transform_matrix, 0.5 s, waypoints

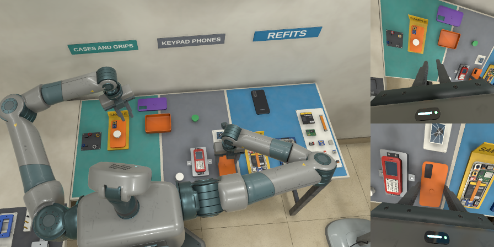R 339 -401 30, 0 0 -100, -9 -100 0, 76. L 526 11 253, -1 -9 -100, 26 -96 9, 28. Base. Camera -230 -145 1418, 50 -6 -86, -16 -99 -2
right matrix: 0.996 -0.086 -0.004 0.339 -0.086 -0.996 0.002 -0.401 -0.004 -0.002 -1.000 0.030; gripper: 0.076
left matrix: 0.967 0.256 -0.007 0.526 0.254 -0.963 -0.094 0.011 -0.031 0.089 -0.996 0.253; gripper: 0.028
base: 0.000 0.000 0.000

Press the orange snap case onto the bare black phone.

right matrix: 0.997 -0.074 -0.004 0.400 -0.074 -0.997 -0.004 -0.332 -0.003 0.004 -1.000 0.099; gripper: 0.068
left matrix: 0.760 0.649 -0.031 0.533 0.623 -0.742 -0.249 0.097 -0.184 0.170 -0.968 0.191
